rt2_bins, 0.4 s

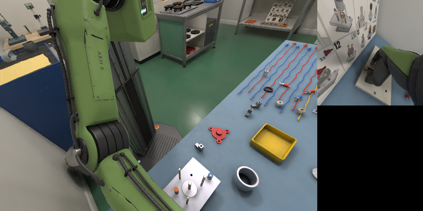R 425 -585 875, 0 0 -100, -36 -93 0, 8, tips 17 30 107, 18 64 107, 6 43 74, -10 40 66. Base. Camera 380 -449 1351, -36 60 -72, 91 40 -13

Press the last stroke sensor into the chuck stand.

0 128 128 122 128 128 128 232 128 128 128 128 128 128 128 128 128 128 128 128 128 128 128
